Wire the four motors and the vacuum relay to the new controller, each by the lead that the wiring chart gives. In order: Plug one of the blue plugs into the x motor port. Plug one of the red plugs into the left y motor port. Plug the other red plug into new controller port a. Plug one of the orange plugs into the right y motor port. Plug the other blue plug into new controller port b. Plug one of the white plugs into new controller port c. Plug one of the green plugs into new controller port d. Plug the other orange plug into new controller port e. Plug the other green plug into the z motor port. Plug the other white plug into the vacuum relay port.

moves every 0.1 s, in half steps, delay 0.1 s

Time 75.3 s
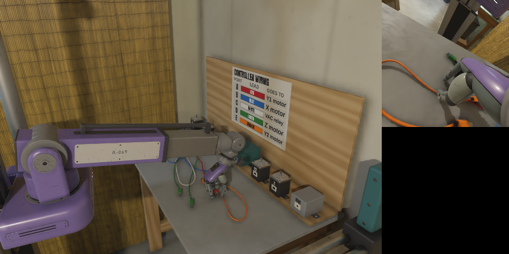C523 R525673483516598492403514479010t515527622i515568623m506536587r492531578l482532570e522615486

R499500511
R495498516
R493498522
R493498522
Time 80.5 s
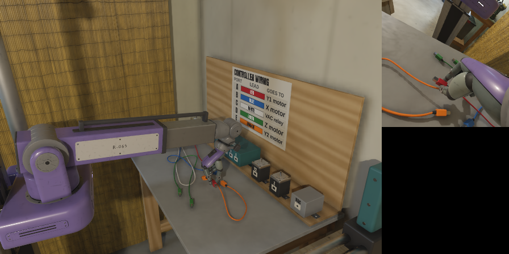C523 R524663494516598491403514480000t515540622i516564622m507532570r492529564l483531557e521606495

hold
hold
B499507500
B498520500
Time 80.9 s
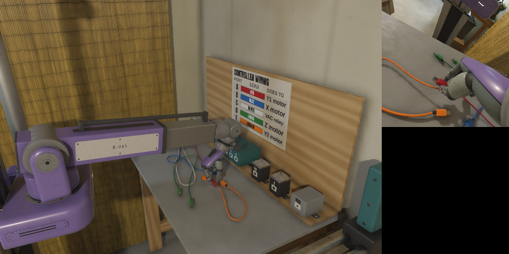C523 R524663494516598491403514480000t514540622i516563622m507532570r492529564l483531557e521606495

B496533500
Rt503521491i503480495 B495544500
B494553500
B493556500
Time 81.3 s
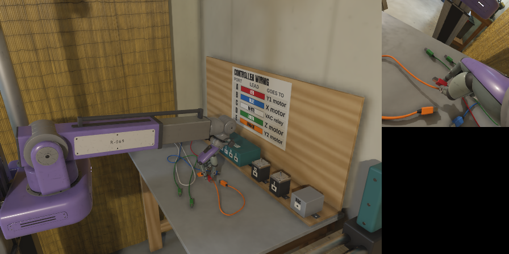C523 R518663505516598491403514480000t514540622i516563622m507532570r492529564l483531557e515606507

Rt503520491i503483495 B493558500
Rt502519492i502485496 B493556500
Rt502517493i502486496 B494548500
Ri502487497 B495539500
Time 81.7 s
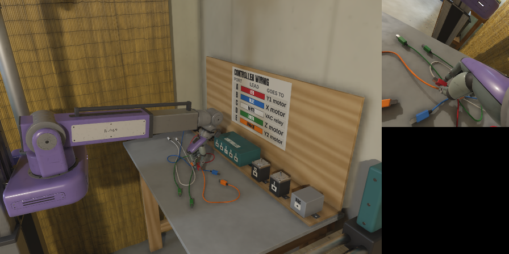C523 R507663529516598491403514479000t514539623i516562622m507532570r492529564l483531557e504606530

Rt502516494 B497527500
Ri502488497 B498514500
hold
R501498496t502515494
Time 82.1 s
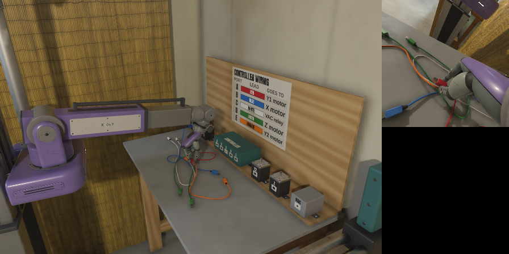C523 R501663540516598491403514479000t514539623i516562622m507532570r492529564l483531557e499606541

Ri501489497
hold
Rt502515494i502487497
Rt503520491i503481495
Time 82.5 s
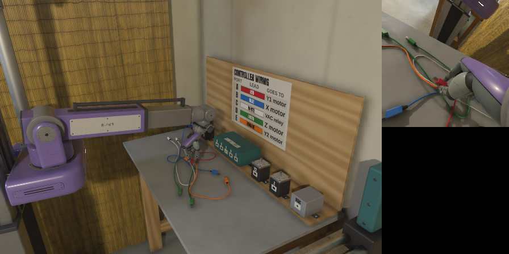C523 R502663539516598491403514480000t515540623i516564622m507533570r492529564l483531557e499606541

Rt503522490i503479494
hold
hold
hold
